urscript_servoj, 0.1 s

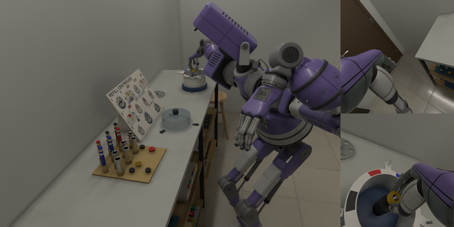R joints -21 52 110 60 53 -82 -20, 3 -811 145, 0 0 -100, 46 -89 -1, 26, tips 15 25 124, 24 66 125, 6 65 125, -10 43 55. L joints 136 97 -54 129 90 -108 49, 330 400 340, 0 0 -100, -92 -39 0, 96, tips 15 12 123, 21 -106 124, 4 -106 125, -13 -107 122. Torso joints 367. Base. Camera 708 918 731, -24 -86 -45, -95 31 -7
servoj([-0.3691, 0.9153, 1.9262, 1.0395, 0.9178, -1.4267, -0.3511]) # right
rq_move(186) # right
set_thumb([0.015, 0.025, 0.124]) # right
set_index([0.024, 0.066, 0.125]) # right
set_middle([0.006, 0.065, 0.125]) # right
set_ring([-0.010, 0.043, 0.055]) # right
servoj([2.3733, 1.6947, -0.9438, 2.2469, 1.5791, -1.8920, 0.8595]) # left
rq_move(0) # left
set_thumb([0.015, 0.012, 0.123]) # left
set_index([0.021, -0.106, 0.124]) # left
set_middle([0.004, -0.106, 0.125]) # left
set_ring([-0.013, -0.107, 0.122]) # left
set_torso([0.367])
set_base([0.000, 0.000, 0.0000])

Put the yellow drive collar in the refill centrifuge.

servoj([-0.3584, 0.9091, 1.9133, 1.0395, 0.9172, -1.4164, -0.3537]) # right
rq_move(225) # right
set_thumb([0.016, 0.042, 0.120]) # right
set_index([0.023, 0.057, 0.123]) # right
set_middle([0.006, 0.058, 0.123]) # right
set_ring([-0.010, 0.043, 0.056]) # right
